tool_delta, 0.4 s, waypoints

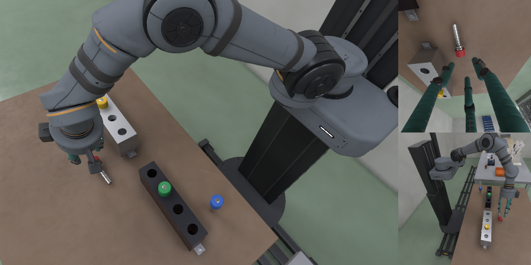R -241 621 352, -22 94 25, -28 18 -94, 54. Base. Camera 726, 10 82 57, 99 -12 0

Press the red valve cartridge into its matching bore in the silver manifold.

R477489503480532499500 B500500500
